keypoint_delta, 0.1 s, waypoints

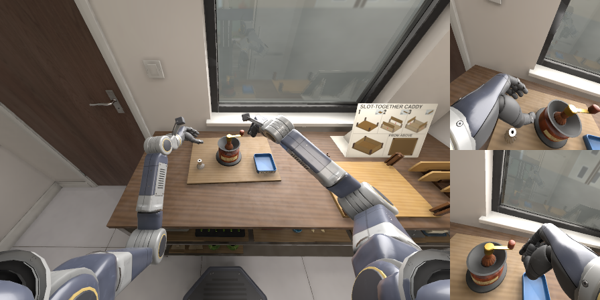R 115 445 539, -32 90 30, 25 -23 94, 0, tips 21 44 80, 18 47 124, 6 43 75, -10 40 66, -22 39 60. L -127 474 537, 68 64 36, 47 0 -88, 46, tips 15 -16 124, 21 -77 125, 4 -78 125, -12 -78 122, -28 -80 109. Base. Head 0 46. Camera 667, 0 72 69, 100 0 0

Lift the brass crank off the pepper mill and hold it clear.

R511503491487493507493495505t500500500i500500501m500500500r500500500l501500500 L500500501500501499501501499t500500500i500500500m500501501r500500500l500500500 B500500500 E496499
